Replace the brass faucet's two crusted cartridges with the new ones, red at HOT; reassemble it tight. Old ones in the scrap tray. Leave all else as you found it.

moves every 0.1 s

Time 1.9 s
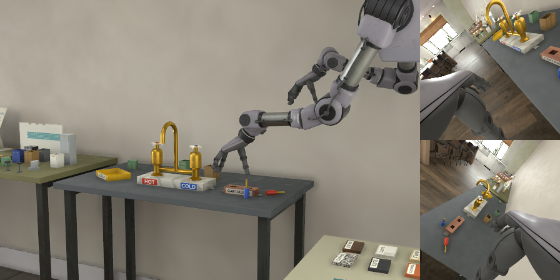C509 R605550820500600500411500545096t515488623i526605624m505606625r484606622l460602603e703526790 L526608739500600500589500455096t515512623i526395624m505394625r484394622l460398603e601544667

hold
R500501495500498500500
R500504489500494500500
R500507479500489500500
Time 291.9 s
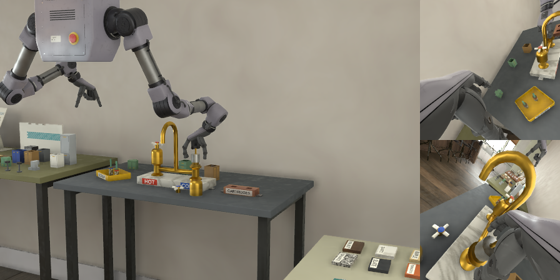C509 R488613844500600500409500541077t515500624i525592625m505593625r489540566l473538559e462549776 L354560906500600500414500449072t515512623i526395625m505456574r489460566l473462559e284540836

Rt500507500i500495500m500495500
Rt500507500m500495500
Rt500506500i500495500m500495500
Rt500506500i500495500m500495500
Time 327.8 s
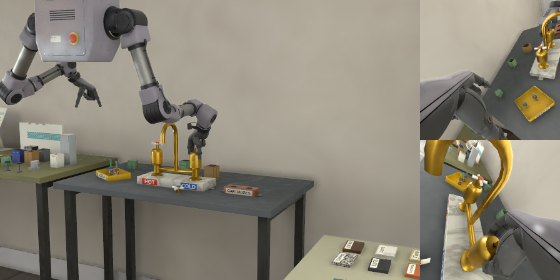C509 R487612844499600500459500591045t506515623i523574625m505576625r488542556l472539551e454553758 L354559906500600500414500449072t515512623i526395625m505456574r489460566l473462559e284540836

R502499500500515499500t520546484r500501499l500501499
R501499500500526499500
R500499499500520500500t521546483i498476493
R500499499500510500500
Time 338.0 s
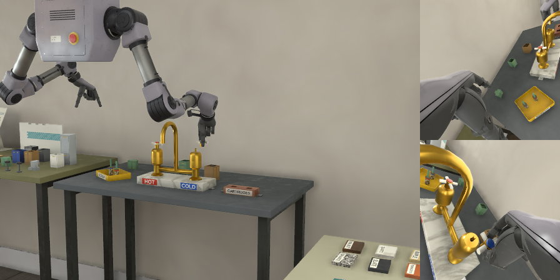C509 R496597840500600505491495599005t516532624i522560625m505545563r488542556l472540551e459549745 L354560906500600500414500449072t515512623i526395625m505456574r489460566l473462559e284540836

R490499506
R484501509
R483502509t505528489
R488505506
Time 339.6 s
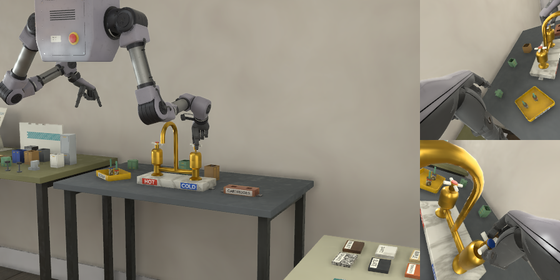C509 R489602844500600505490495599005t515533624i522560625m505545563r488542556l472540551e450553749 L354559906500600500414500449072t515512623i526395625m505456574r489460566l473462559e284540836

hold
hold
hold
R499506498
hold
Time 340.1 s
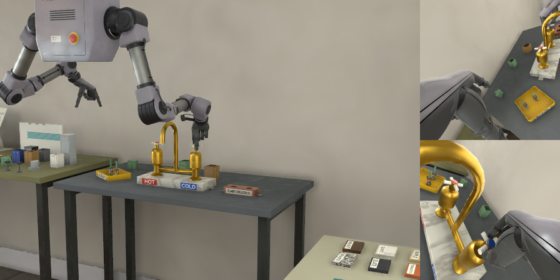C509 R489602844500600505491495599005t515533624i522560625m505545563r488542556l472540551e450553749 L354560906500600500414500449072t515512623i526395625m505456574r489460566l473462559e284540836

R499504499
R499501501
R499500501
hold
R500501500
hold
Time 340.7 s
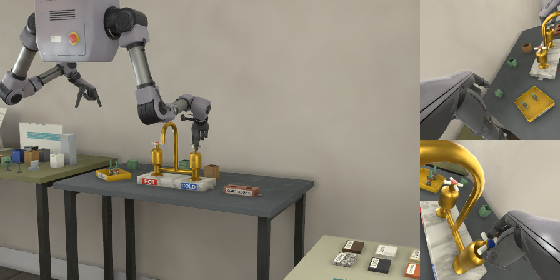C509 R489602844500600505491495599005t515532624i522560625m505545563r488542556l472540551e450553750 L354559906500600500414500449072t515512623i526395625m505456574r489460566l473462559e284540836

Rt504521493i498479491
Rt501507498i499493498
Rt500499500i500501500
hold
Ri500501500
Rt501500500
Rt500498500i500502500
Rt501493500i501507500m500499503r500499503l500499502
Rt501491500i501508500m500499507r500498506l500499504
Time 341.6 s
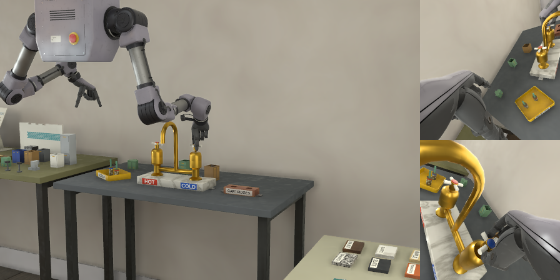C509 R489602844500600505491495599012t515528624i522565626m505544563r488542556l472540551e450553750 L354560906500600500414500449072t515512623i526395625m505456574r489460566l473462559e284540836

Rt500495500i500505500m500498507r500498508l500499505
Rm500500506l500499505
Rm500500505r500500504l500499504
R500499500l500499503
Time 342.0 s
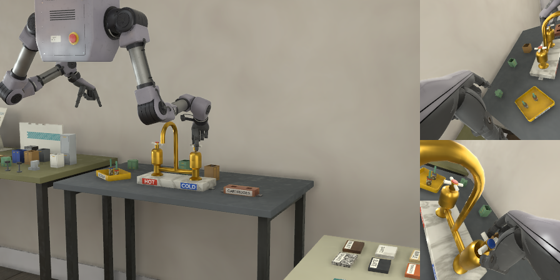C509 R489602844500600505491495599019t515523624i523570626m505543571r489540564l473538557e450553750 L354560906500600500414500449072t515512623i526395625m505456574r489460566l473462559e284540836

R500494500r500500502
R500487500l500500501
R500478499
R501474497m500500501
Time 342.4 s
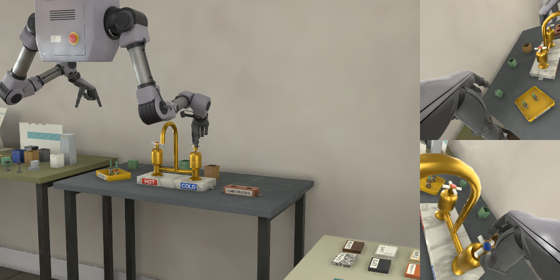C509 R489597844500600505491495599019t515523624i523570626m505543574r489540566l473538559e451553749 L354559906500600500414500449072t515512623i526395625m505456574r489460566l473462559e284540836

R503484489
R503497483
R502508486
R501512494
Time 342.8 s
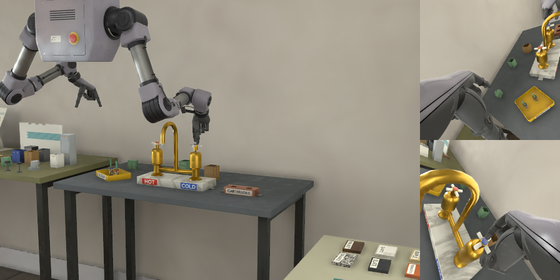C509 R490593839500600505491495599019t515523624i523570626m505543574r489540566l473538559e455550742 L354560906500600500414500449072t515512623i526395625m505456574r489460566l473462559e284540836

R500513498
R499513496
R499515495
R499514496
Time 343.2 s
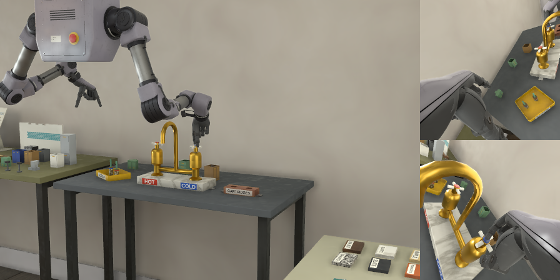C509 R490597838500600507490493599018t515523624i522569625m505543574r489540566l473538559e454550741 L354559906500600500414500449072t515512623i526395625m505456574r489460566l473462559e284540836

R500514495
hold
hold
R499506494t500497500i500505502
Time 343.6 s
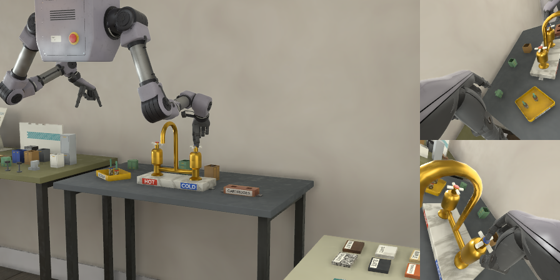C509 R490597838499600508490492599018t515523624i522569624m505543574r489540566l473538559e454550741 L354560906500600500414500449072t515512623i526395625m505456574r489460566l473462559e284540836

R499496494t500494500i501510502
R500478497t500491500i501513501
R501459501497500500500t500489500i501513500
R501450501497500500500t500488500
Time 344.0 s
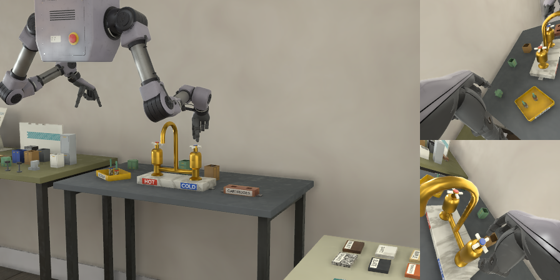C509 R490588837499600504491496599034t515514624i524583626m505543574r489540566l473538559e458548739 L354560906500600500414500449072t515512623i526395625m505456574r489460566l473462559e284540836

R500446499t501488500i501508499
R500447498498500500500t501489500i501508499
R500452498497500500500t500489500i501510500
R500464499t500489500i501510500
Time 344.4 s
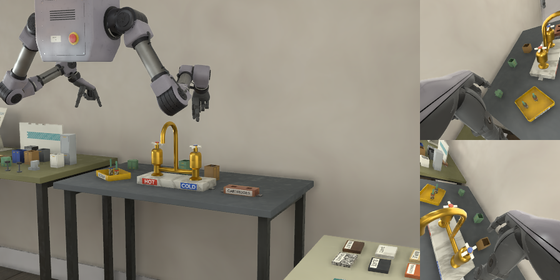C509 R490566836500600501491499600054t515500624i525594626m505543574r489540566l473538559e471542738 L354559906500600500414500449072t515512623i526395625m505456574r489460566l473462559e284540836

R500477500499500500500t500489499i501510499
R500489500t500492499i501507499
hold
hold
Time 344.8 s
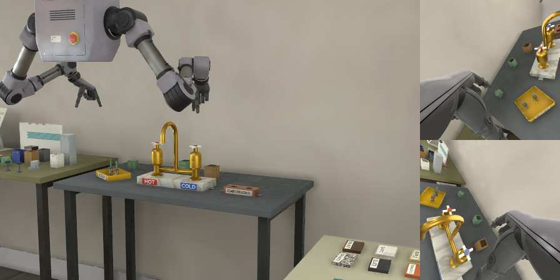C509 R490559836500600500491500600070t515489623i526605625m505543574r489540566l473538559e476539738 L354559906500600500414500449072t515512623i526395625m505456574r489460566l473462559e284540836

hold
hold
hold
hold
